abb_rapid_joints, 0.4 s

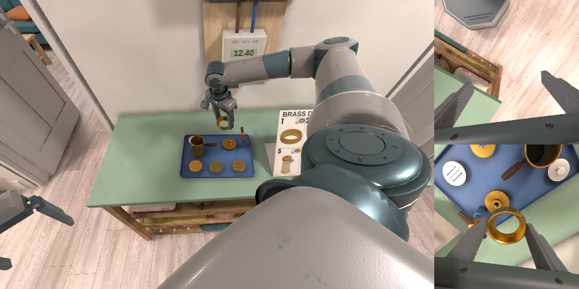R joints 70 69 -89 106 -111 83 -50, 522 -499 1000, 0 -20 -98, 100 1 0, 71. L joints 72 44 -77 125 -100 98 -101, 485 193 1096, 0 0 -100, 0 100 0, 128. Torso joints 892. Base. Head -44 52. Camera 110 -54 1610, 44 -43 -79, -69 -72 0
T_ROB_R: MoveAbsJ [70.2,68.7,-88.6,106.5,-111.1,83.0,-49.9], vmax, fine, tool0;
T_ROB_R: g_MoveTo 70.7;
T_ROB_L: MoveAbsJ [72.4,44.3,-76.6,125.4,-99.8,97.9,-101.0], vmax, fine, tool0;
T_ROB_L: g_MoveTo 128.0;
Set_torso [892.5];
Set_base [0.0,0.0,0.0];
Set_head [-43.9,51.9];

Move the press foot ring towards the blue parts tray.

T_ROB_R: MoveAbsJ [73.0,52.2,-89.4,103.6,-110.3,88.6,-37.1], vmax, fine, tool0;
T_ROB_R: g_MoveTo 60.7;
T_ROB_L: MoveAbsJ [72.4,44.3,-76.6,125.5,-99.8,97.9,-100.9], vmax, fine, tool0;
Set_base [0.1,0.0,0.0];
